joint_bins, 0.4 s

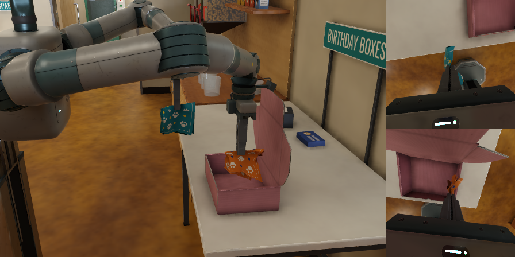R joints 105 24 -114 89 105 -74 59, 657 -127 1001, -1 -1 -100, 0 -100 1, 3. L joints 111 48 -110 125 99 -79 74, 491 229 1037, 0 0 -100, 0 -100 0, 2. Torso joints 744. Base. Camera 409 -1147 1474, 10 93 -36, 99 -11 -1

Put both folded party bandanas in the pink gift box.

106 116 122 109 117 143 125 7 128 128 128 128 128 128 128 6 128 128 128 128
